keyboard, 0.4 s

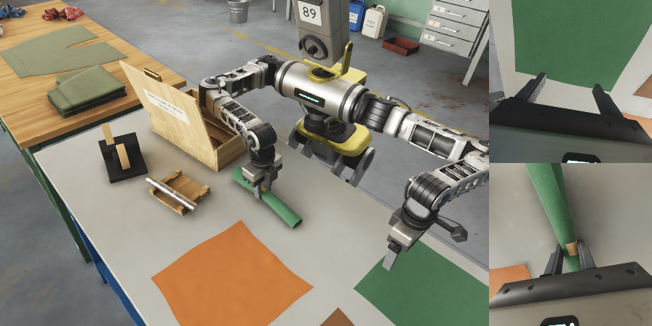R 54 753 740, 5 100 4, 75 -6 66, 28. L 369 716 500, 0 100 0, -75 0 -66, 90. Base. Camera 780, 0 66 76, 100 0 0

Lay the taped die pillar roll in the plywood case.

R> r42 w5 k2 j2 x10
